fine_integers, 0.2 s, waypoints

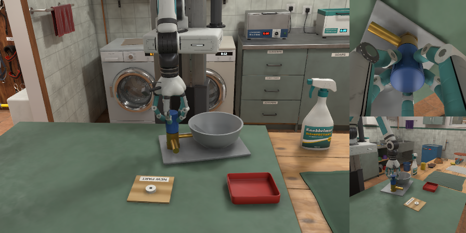R 517 96 130, 0 0 -100, -100 3 0, 37, tips 0 -27 146, 26 -8 146, 15 22 146, -15 21 145, -26 -9 146. Base. Camera 1451 334 568, -89 -22 -41, -22 98 -4
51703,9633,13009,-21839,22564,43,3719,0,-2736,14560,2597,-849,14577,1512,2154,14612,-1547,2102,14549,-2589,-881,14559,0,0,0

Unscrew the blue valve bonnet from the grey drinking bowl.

51710,9564,13357,-21770,22586,46,2237,0,-1936,14206,1487,-397,14068,1006,999,14063,-891,1209,14041,-1445,-536,14063,3,0,0
